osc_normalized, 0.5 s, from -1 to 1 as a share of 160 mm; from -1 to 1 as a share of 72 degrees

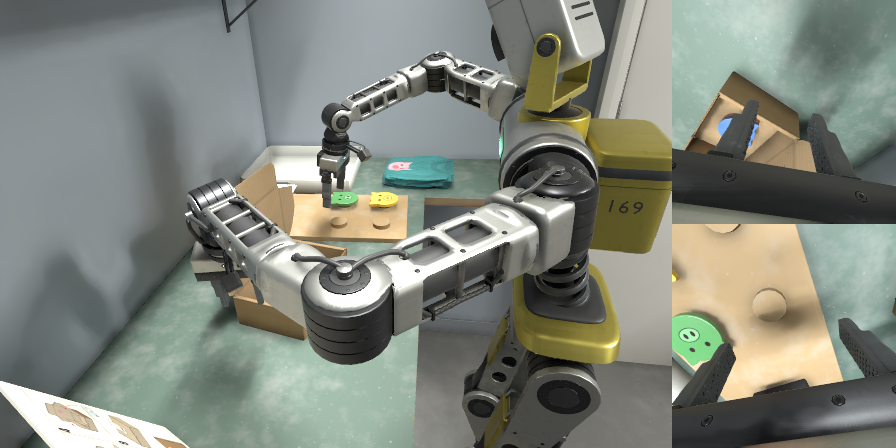R 508 -251 121, 11 0 -99, 1 100 0, 103. L 510 245 160, 7 -20 -98, 94 34 0, 50. Base. Camera 142 763 643, 29 -82 -50, -95 -30 -6

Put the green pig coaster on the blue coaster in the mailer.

[0.029, -0.712, -0.096, 0.003, 0.002, -0.019, -0.88, 0.000, 0.000, 0.000, 0.000, 0.000, 0.000, 0.09, 0.000, 0.000, 0.000]
